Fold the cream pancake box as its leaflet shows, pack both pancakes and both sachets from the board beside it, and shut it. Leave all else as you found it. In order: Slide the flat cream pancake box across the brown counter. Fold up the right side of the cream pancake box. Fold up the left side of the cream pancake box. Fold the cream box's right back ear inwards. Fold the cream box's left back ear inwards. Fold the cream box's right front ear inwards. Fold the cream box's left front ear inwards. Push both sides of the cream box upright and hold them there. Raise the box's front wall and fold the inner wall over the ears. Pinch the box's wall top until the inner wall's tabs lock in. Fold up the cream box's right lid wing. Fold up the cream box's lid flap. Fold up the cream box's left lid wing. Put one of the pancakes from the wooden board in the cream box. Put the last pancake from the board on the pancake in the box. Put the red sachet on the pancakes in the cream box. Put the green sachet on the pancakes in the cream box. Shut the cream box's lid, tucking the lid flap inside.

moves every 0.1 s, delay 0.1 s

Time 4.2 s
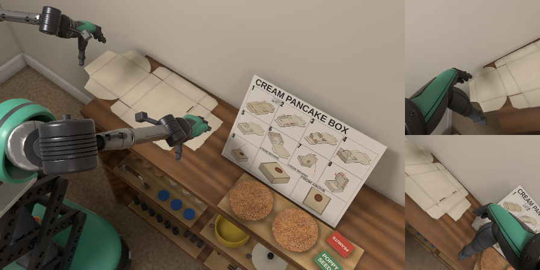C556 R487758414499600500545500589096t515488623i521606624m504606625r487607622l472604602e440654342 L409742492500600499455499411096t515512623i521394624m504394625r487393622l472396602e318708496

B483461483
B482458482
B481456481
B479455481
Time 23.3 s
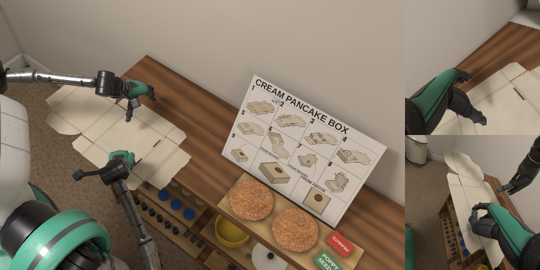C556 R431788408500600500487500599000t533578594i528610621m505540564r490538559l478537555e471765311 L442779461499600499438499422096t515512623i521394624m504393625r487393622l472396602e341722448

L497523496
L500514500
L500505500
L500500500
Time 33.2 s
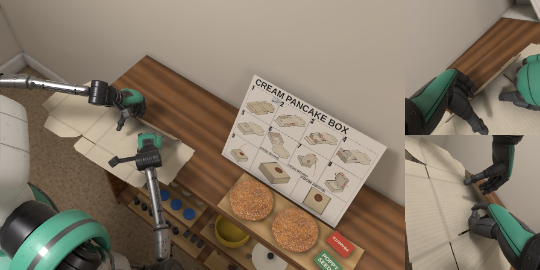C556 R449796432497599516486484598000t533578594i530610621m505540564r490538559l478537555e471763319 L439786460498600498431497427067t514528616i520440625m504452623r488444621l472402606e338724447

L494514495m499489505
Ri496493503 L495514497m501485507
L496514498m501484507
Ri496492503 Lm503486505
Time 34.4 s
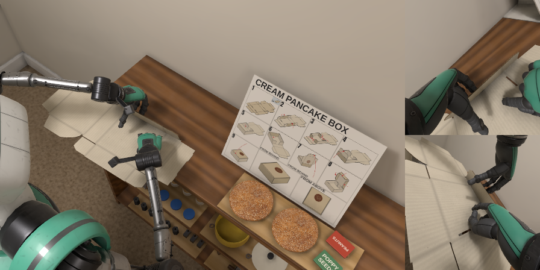C556 R449796432497599516485484597000t533578594i529610621m505540564r490538559l478537555e473763319 L442783465497600497432496427075t514528616i520439625m508436630r488444621l472402606e343722448

R513507507497486499500 L518488525496500504500
R514507508497485499500 L520473527496500504500
R513507507497484499500 L515476519497500502500
R512507506497484499500 L506490508
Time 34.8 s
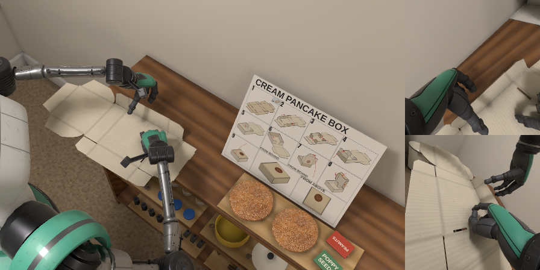C556 R453796435494599515466484593000t533578594i528609621m505540564r490538559l478537555e477759323 L449777474492599492432489428075t514528616i520440624m508436630r488444621l472402606e352719448

R509507504497490499500
hold
hold
hold
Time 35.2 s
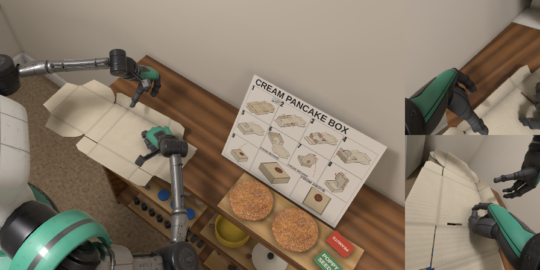C556 R456796437492599514452484586000t533578594i528609621m505540564r490538559l478537555e479756327 L451775476492599491432488428075t514528616i520440624m508436630r488444621l472402606e354718448

Ri498494503
hold
L500501501
Ri497495502 L500502502
Ri497494502
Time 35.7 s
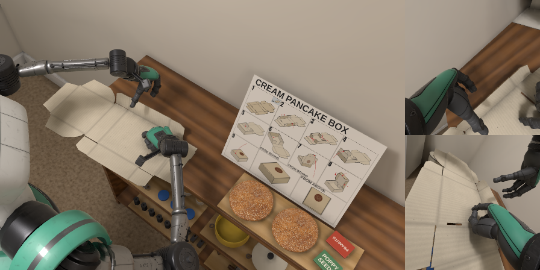C556 R456796437492599514452484586000t533578594i529610622m505540564r490538559l478537555e479756327 L451775476492599491432488428075t514528616i520440624m508436630r488444621l472402606e354718448

L501501501
hold
Ri497495501 L500500499t500491505i500489502m499492499r499491501l501507503
Ri497496501 L490501486503498498500t501471508i501473501m499474496r499471501l500505502e483497502
L477502470506495496500t501474507i501472501m497479497r498467500l500503501
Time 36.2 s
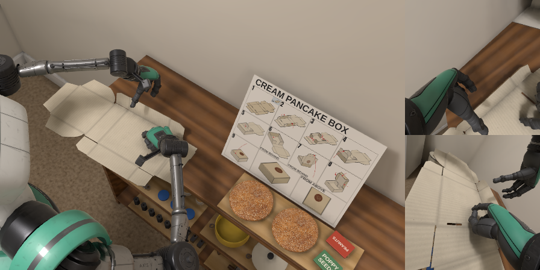C556 R456796437492599514452484586000t533578594i529610621m505540564r490538559l478537555e479756327 L450775475492599492432489427075t514522619i520434626m507431629r487438622l472406607e351718449

R501506499 L469501460508493494500t501482503i501480499m497486497r499476499
Ri497495502 L467502458508492494500m498493498r501489499l500497499
L468503458508492494500
L469504458507492494500e474505495
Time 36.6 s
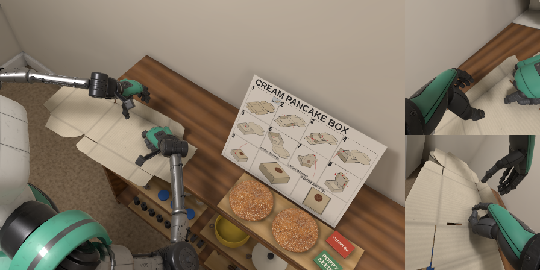C556 R456796437492599514452484586000t533578594i529610621m505540564r490538559l478537555e479756327 L439775461501600502439502421074t515499624i521409625m504411626r486409622l473410609e338719448

L471507458507494495500e480506494
L472511458507496496500e483510494
L473514458506498497500e487513493
L474519459505499497500e490516493
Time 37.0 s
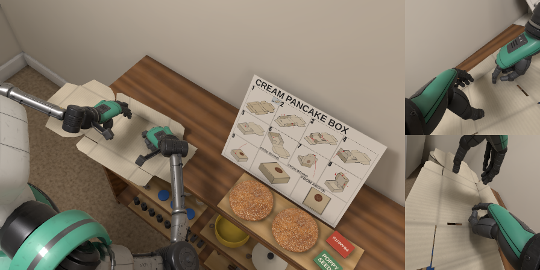C556 R456796437492599514452484586000t533578594i528610621m505540564r490538559l478537555e479756327 L424778441510598515447518417075t515498624i521408625m504408625r487408622l472406608e327724445

L478524464507500496500e494519492
R501506499498500498500 L482530470508500496500e498522491
Ri498494502 L489532481509500495500e502522491
L496531493508500495500
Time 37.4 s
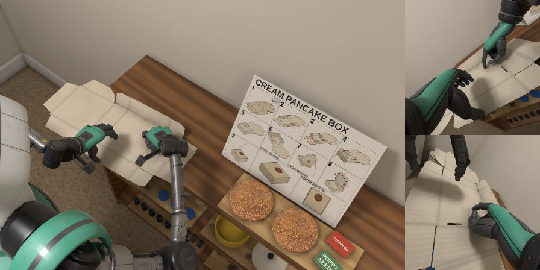C556 R456796437492599514452484586000t533578594i528610621m505540564r490538559l478537555e479756327 L415788427516595525449530419075t515498624i521408625m504408625r487408622l472406608e326733441

L504521507505500497500
L512508519
L511496518499500501500
Ri499495502 L504489507497500502500
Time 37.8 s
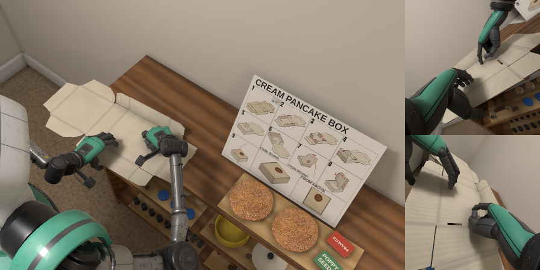C556 R456796437492599514452484586000t533578594i528610621m505540564r490538559l478537555e479756327 L417795430520593532451538422075t515498624i521408625m504408625r487408622l472406608e327735441

L501486502496500503500
Ri501494502 L502485503495500503500
Ri501493502 L503485505494500503500t501496500e500487505
Ri502493502 L504486506494500503500t501495501
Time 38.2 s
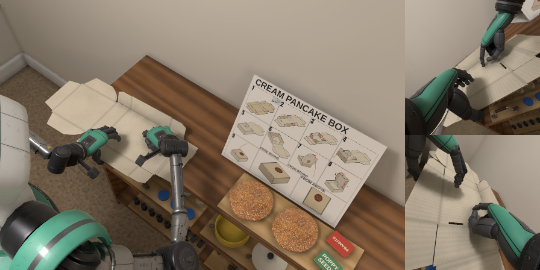C556 R456796437492599514453484587000t533578594i527611621m505540564r490538559l478537555e479756327 L418790432516595526449530419079t514502624i521408625m504408625r487408622l472406608e326731443

Ri502492502 L505487508495500503500t501494501
L506487510495500503500t501493501
Ri502491503 L508488512496500502500t502491501
Ri503491503 L509489513496500502500t502489501
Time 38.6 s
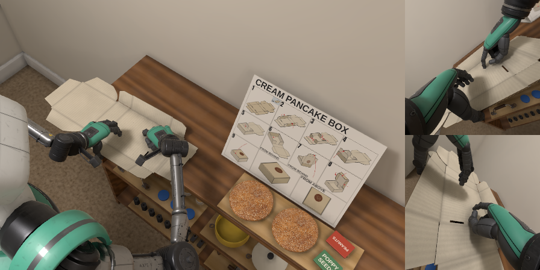C556 R456796437492599515453483587000t533578594i527612620m505540564r490538559l478537555e479756327 L420785435512598518448522418080t514503624i521408625m504408625r487408622l472406608e327727444

L509492514496500502500
Ri503490504 L509493514497500502500t503490501
L509495514497499502500t502491501
Ri502490504 L509497514497499502500t502492501
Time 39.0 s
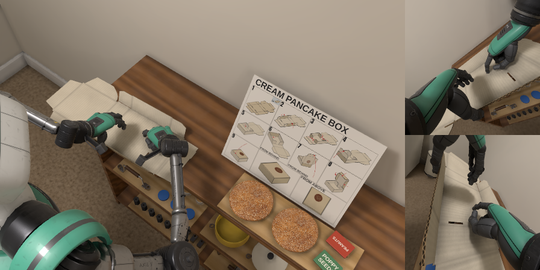C556 R456797437492599514453484587000t533578594i528611620m505540564r490538559l478537555e479756327 L423783440509599514447517417075t515498624i521408625m504408625r487408622l472406608e327725445

L509499514497500502500
Ri502490503 L509501514497500502500
L509504514498500501500e506497503
Ri502490503 L508505513t502494500
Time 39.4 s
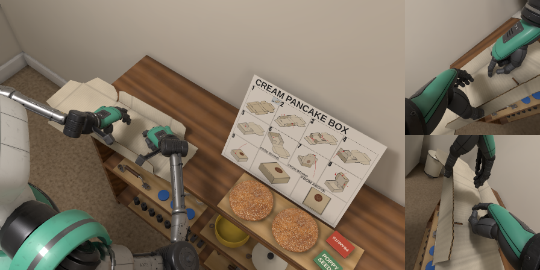C556 R456796437493599514453484587000t533578594i529611621m505540564r490538559l478537555e479756327 L426783445506599510447511416074t515497625i521408625m504408625r487408622l472406608e330724446

Ri502490503 L507507512
L507510512
L506512510
L505513509t501495500
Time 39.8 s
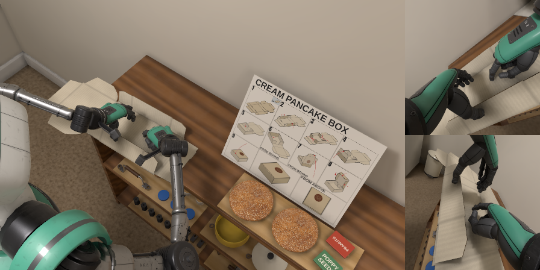C556 R456796437493599514453484587000t533578594i529610621m505540564r490538559l478537555e479756327 L430786450505599509447510416074t516497624i521408625m504408625r487408622l472406608e333725446

Ri502489503 L503512506t501494501
L502512505t501492501
R500507499i502490503 Lt502491501
Lt502489501
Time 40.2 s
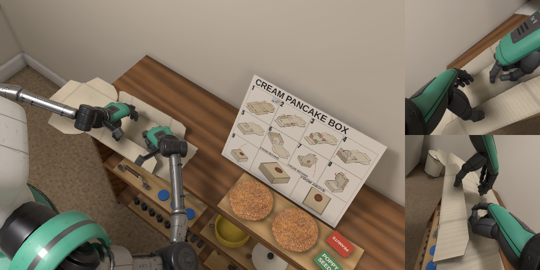C556 R456796437493599514453484587000t533578594i529609622m505540564r490538559l478537555e479756328 L431787451505600508446509416079t514502624i521408625m504408625r487408622l472406608e334725446

Lt503488502
Ri501491503 L499510503
L496502498t503487502
L492492491t504486502
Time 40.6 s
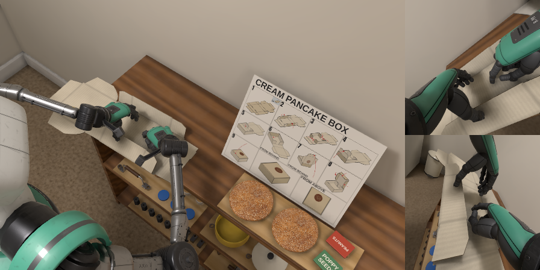C556 R456796437492599514453484587000t533578594i530609622m505540564r490538559l478537555e479756327 L431787451505600507447508416076t515499624i521408625m504408625r487408622l472406608e333725446

Ri500492502 L489488485
L487488480503500498500e490496499
L486493477505500497500t501496500e491498498
Ri499493502 L486497477506500497500t500499499
